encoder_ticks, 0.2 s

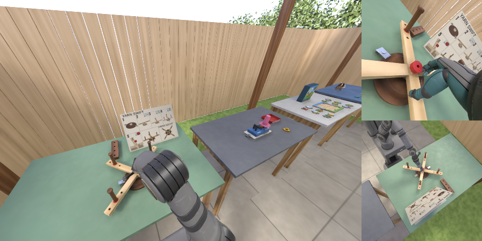R joints -37 27 -19 113 -40 9 61, 515 146 77, 0 0 -100, 100 0 0, 53, tips 12 9 105, 16 76 105, 3 72 106. Torso joints 534. Base. Camera 21 120 727, 75 -36 -55, -44 -90 0
1622,2353,1837,3336,1591,2149,2747,53,12,9,105,16,76,105,3,72,106,534,0,0,2048

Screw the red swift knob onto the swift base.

1534,2346,1787,3358,1580,2155,2800,46,13,9,104,17,65,105,4,70,105,534,0,0,2048
